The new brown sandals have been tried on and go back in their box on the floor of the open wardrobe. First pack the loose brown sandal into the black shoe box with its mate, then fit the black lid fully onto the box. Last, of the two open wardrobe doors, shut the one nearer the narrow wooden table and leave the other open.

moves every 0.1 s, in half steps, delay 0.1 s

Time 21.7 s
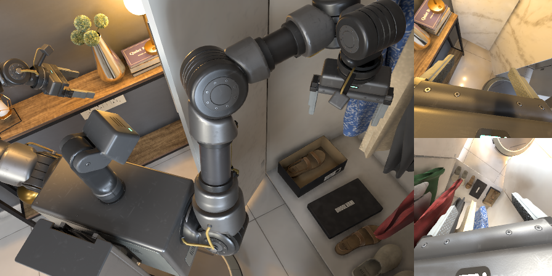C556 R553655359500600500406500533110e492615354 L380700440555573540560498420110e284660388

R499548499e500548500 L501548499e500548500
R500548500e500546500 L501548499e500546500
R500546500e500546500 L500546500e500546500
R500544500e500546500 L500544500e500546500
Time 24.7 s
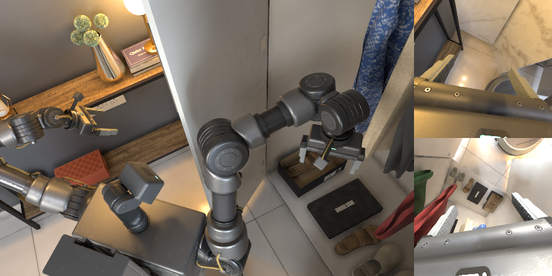C556 R553704359500600500406500533110e491667354 L380750440555573540560498420110e284710387

R500524500e499526501 L500524500e500526500
R500530500e500532500 L500530500e500532500
R500538500e500540500 L500538500e500540500
R500546500e500546500 L500544500e500546500
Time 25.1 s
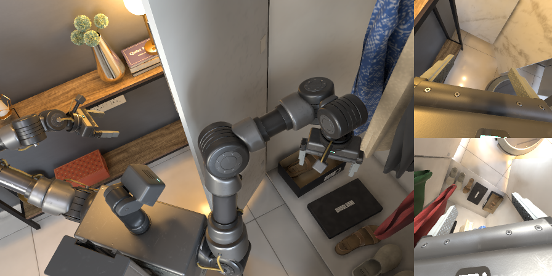C556 R553709359500600500406500533110e491673354 L380755440555573540560498420110e284716388

R500552500e501548499 L500552500e500550500
R500558500e504548498 L500558500e499554501
R500558500e506548497 L500558500e497554503
R500556500e504548498 L500554500e499552501
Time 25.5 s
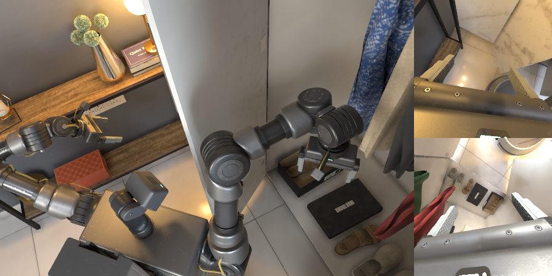C556 R553719359500600500406500533110e491682354 L380765440555573540560498420110e284726388

R500554500e503548500 L500552500e499550501
R500548500e499548501 L500548500e500548500
R500544500e499548501 L500544500e500546500
R500544500e499548501 L500546500e500546500
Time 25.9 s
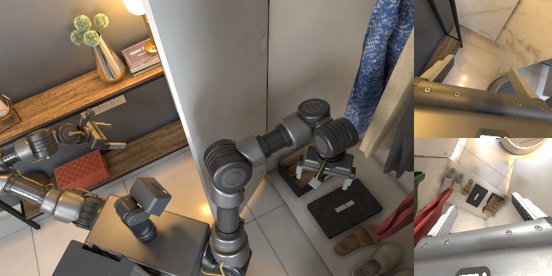C556 R553729359500600500406500533110e491691354 L380775440555573540560498420110e284736388

R500548500e501546499 L500548500e500548500
R501548499e500546500 L500546500e500546500
R501548499e501546499 L500548500e500548500
R500546500e500546500 L500546500e500546500
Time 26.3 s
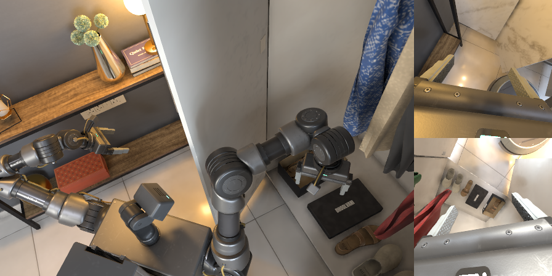C556 R553738359500600500406500533110e492700354 L380784440555573540560498420110e284744388

R500546500e500546500 L500546500e500546500
R500544500e499546501 L500544500e500546500
R500544500e499546501 L500544500e501546499
R500548500e500546500 L500548500e500548500
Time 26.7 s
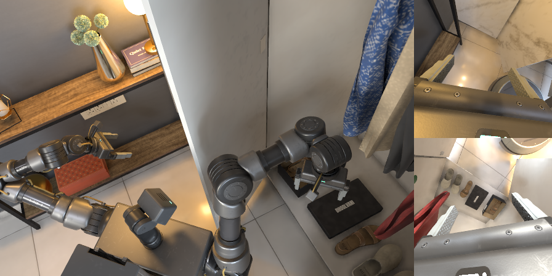C556 R553747359500600500406500533110e492709354 L380792440555573540560498420110e284753388

R500548500e500546500 L500548500e500548500
R500548500e500546500 L500546500e500548500
R500544500e497546500 L500544500e501546499
R499548499e500548500 L500548500e500548500
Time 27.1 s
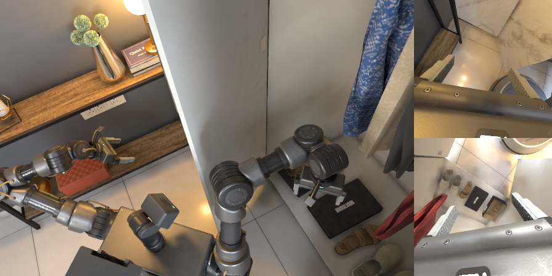C556 R553756359500600500406500533110e492718354 L380801440555573540560498420110e284762388

R500546500e500548500 L500548500e500546500
R500546500e500548500 L501546499e500546500
R500546500e500548500 L500546500e500546500
R501546499e500548500 L500546500e500548500
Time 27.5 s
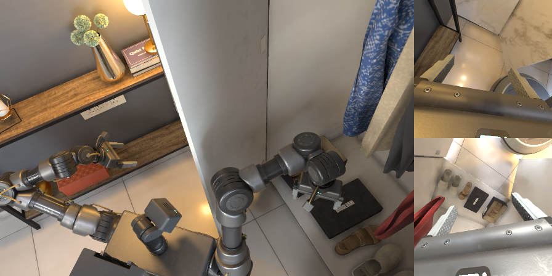C556 R553765359500600500406500533110e491727354 L380810440555573540560498420110e284771388

R501548499e500548500 L500548500e500548500
R500548500e500548500 L500546500e500548500
R500550500e500548500 L500548500e500548500
R500548500e500548500 L500546500e500548500
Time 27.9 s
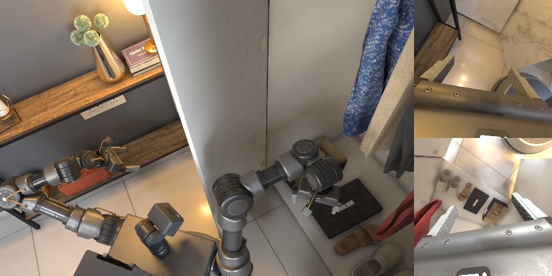C556 R553774359500600500406500533110e491736354 L380819440555573540560498420110e284781388

R500548500e500548500 L500548500e500548500
R500548500e500548500 L500548500e500548500
R500548500e500548500 L500550500e500548500
R500546500e500548500 L500546500e499546499
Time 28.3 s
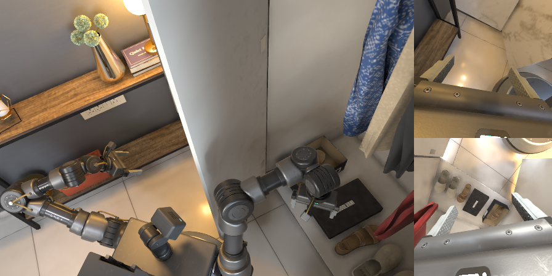C556 R553783359500600500406500533110e492745354 L380829440555573540560498420110e284790388

R500546500e500548500 L500546497e499546499
R500546500e500546500 L500546500e500546500
R500548500e500546500 L500548500e500548500
R500544500e499548501 L500544500e500546500
